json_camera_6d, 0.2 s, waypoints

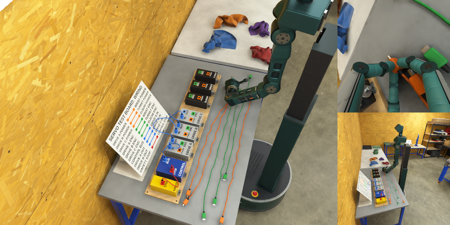R 416 -184 2084, 16 -16 97, -9 98 18, 9, tips 0 -7 146, 14 8 150, -14 8 150. Base. Camera 1556, -5 -62 -78
{"arm": {"position": [0.416, -0.184, 2.084], "rotation": [0.983, 0.114, -0.144, -0.088, 0.980, 0.176], "gripper": 0.009, "thumb": [0.000, -0.007, 0.146], "index": [0.014, 0.008, 0.150], "middle": [-0.014, 0.008, 0.150]}, "base": [0.000, 0.000, 0.000]}

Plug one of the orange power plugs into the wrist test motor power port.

{"arm": {"position": [0.414, -0.189, 2.071], "rotation": [0.983, 0.114, -0.144, -0.088, 0.981, 0.173], "gripper": 0.019, "thumb": [0.000, 0.008, 0.137], "index": [-0.020, -0.010, 0.123], "middle": [0.020, -0.011, 0.122]}, "base": [0.000, 0.000, 0.000]}
